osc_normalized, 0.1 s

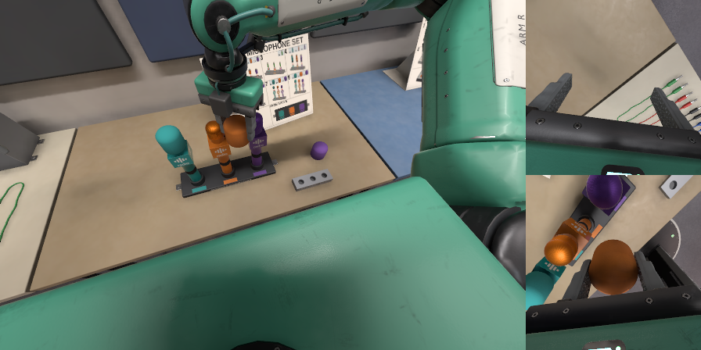R 411 -50 273, 0 -1 -100, -63 -78 1, 57. L 448 460 296, -1 0 -100, -60 80 1, 110. Base. Camera 118 -19 567, 48 -15 -86, -30 -95 0

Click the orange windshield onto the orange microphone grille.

[0.072, 0.062, 0.045, 0.000, 0.000, 0.000, 0.14, 0.000, 0.000, 0.000, 0.000, 0.000, 0.000, -1.00, 0.000, 0.000, 0.000]
